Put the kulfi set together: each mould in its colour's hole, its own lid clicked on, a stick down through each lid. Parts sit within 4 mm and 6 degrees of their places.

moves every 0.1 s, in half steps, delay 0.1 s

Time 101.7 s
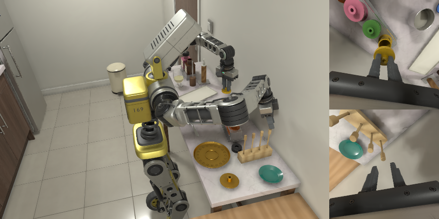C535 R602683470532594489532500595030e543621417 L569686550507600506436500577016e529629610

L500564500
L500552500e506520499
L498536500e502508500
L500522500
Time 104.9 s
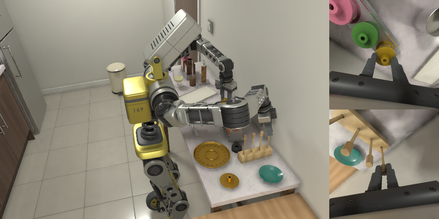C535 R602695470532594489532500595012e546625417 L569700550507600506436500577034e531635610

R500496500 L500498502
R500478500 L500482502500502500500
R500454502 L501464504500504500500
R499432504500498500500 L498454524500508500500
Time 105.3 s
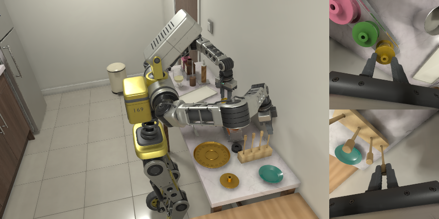C535 R602692470532594489532500595012e545624417 L569698551507600506436500577034e531634611

R496422510500494500500 L493454550498512502500e465480537
R486428536500486500500 L489462575497516504500
R475440565500478500500e501464531 L486476593499518504500
R466458589498474500500e510464544 L484488601499520504500
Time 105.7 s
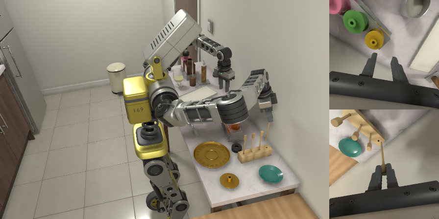C535 R600676475533594492525499597012e543619418 L567689563506600504444500583034e524631618

R460470601500474500500e515470551 L484492601499520504500
R457480604500474500500e519474556 L484496601499520504500
R459484605500472500500e520476562 L484498601500520502500
R459488607500472500500e519480566 L484498601500518502500
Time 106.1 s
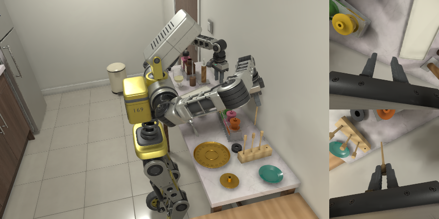C535 R591670496534594498506500600012e546612428 L564687585504600502457500590034e510634631

R457488606502472500500e516484570 L484500601499518504500
R457488604502472500500e512484571 L486498601499520504500
R459486605502474500500 L487498599500520502500
R459486607500474500500 L485498595500520502500
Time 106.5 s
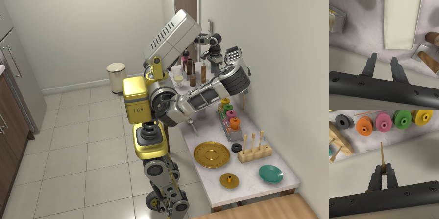C535 R582667519534594505485500599012e549608443 L560687606502600501470500596034e496638638

R457486606500472500500 L487498587499518504500
R458488602500472500500 L490498567500514502500
R461490595502476500500e495496574 L494500546500508502500
R471492572502482500500 L498500522
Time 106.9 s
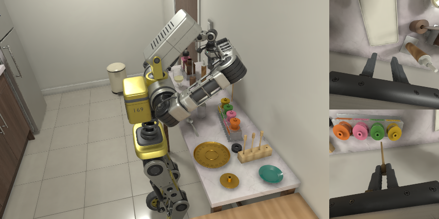C535 R573665541532594511466501594012e551607461 L558687623500600500482500598034e489641641

R481492550502486500500 L499500506
R490496523
R497498508500498500500
R500500500
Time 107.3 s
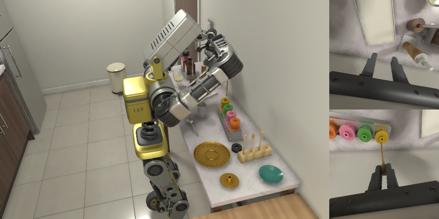C535 R569663550531594515458500591012e550607470 L558687625500600500482500598034e488641642

hold
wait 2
R496508501
R491516505
R493520503
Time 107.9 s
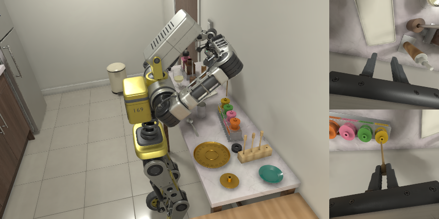C535 R569664551531594514458500591012e550607470 L558687625500600500482500598034e488641642

R498518502
R500518500
R500518500
hold
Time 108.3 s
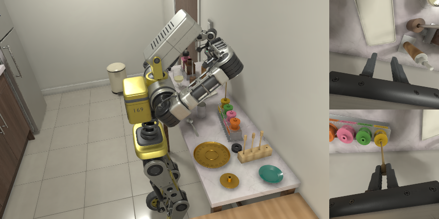C535 R568668551531594514458500591012e550608471 L558687625500600500482500598034e488641641

R500504500
R500500500
hold
R500502500
R500520500
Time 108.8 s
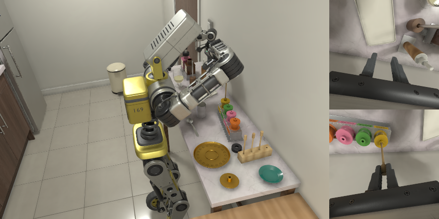C535 R568670551531594514458500591012e551609471 L558687625500600500482500598034e488641641

R500542500
R502566500
R502580500
R502576500e512524514
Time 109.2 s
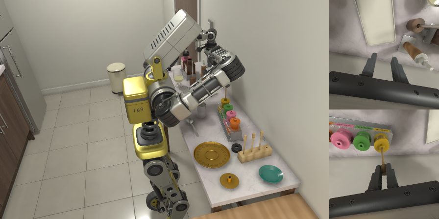C535 R568680551531594514458500591012e553612472 L558687625500600500482500598034e488641641

R500564500
R500546500
R500530500500500500518
R500514500
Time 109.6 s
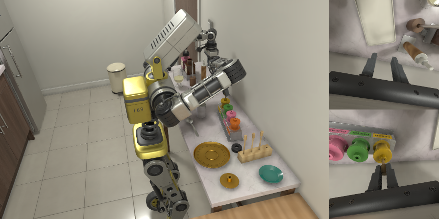C535 R568693551531594514458500591025e555617475 L558687625500600500482500598034e488641642

hold
hold
R500496500
R500478500
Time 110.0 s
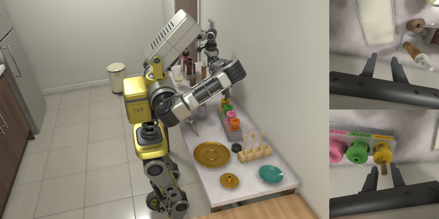C535 R568694551531594514458500591030e555617475 L558687625500600500482500598034e488641642

R500456498
R505434485502510502500
R508422467501522508500 L500500500
R517430440500530510500
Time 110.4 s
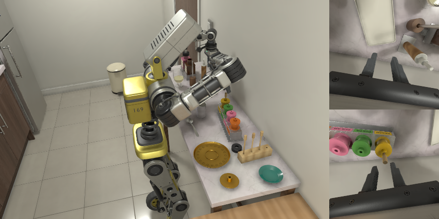C535 R569681548529595512465498594030e553612470 L558687625500600500482500598034e488641642

R523448417500532512500
R527466401502534513500e492486417
R528480395502534513500e491492413
R529488393500532512500e490500415
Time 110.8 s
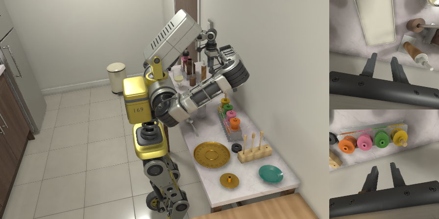C535 R574673531524597508487495599030e552609458 L558687625500600500482500598034e488641642

R529494393500532512500e488508419
R528498395500534512500e486514420
R529502393500534512500e485516424
R528510395500534512500e484520428
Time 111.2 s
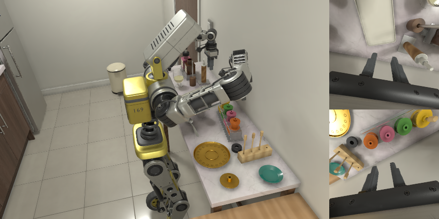C535 R580671508517599503512495599030e550611439 L558687625500600500482500598034e488641642

R530518396500534512500e481524434
R530526398500532512500e482528440
R527530401500532512500e481530444
R525536405500532512500e484532451
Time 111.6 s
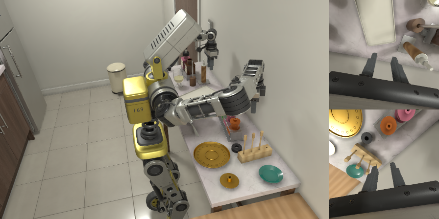C535 R586675486508600501536496593030e546616424 L558687625500600500482500598034e488641642

R523538413500530510500e485530459
R518532434499522508500
R512524457499516506500
R505512481
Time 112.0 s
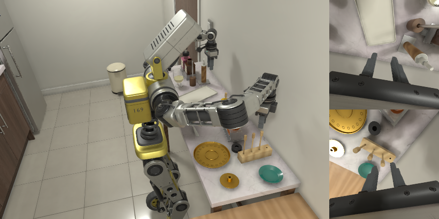C535 R591683469501600500554499584030e543622415 L558687625500600500482500598034e488641642

hold
hold
hold
hold
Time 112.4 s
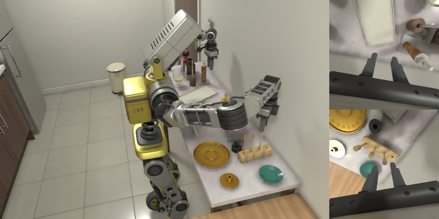C535 R591684467500600500555500583030e542623414 L558687625500600500482500598034e488641641

R502516500
R502534500
R500544500
R500542500
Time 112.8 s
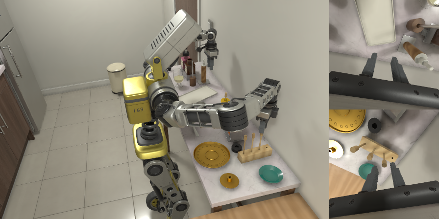C535 R591688467500600500555500583030e543625414 L558687625500600500482500598034e488641641

R500534500
R500522500
R500512500
hold
